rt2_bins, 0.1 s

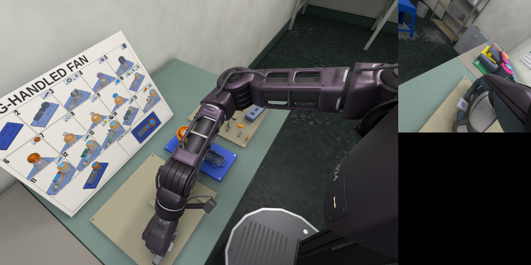R 394 192 -2, 0 3 -100, 5 100 3, 15, tips 14 20 90, 14 59 92, 5 37 62, -8 34 55, -18 33 50. Base. Camera 278 238 561, 27 -55 -79, -91 -42 -2

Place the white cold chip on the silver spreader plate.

0 128 128 128 128 128 128 230 128 130 128 129 126 128 128 128 128 128 128 128 128 128 128 128 128 128
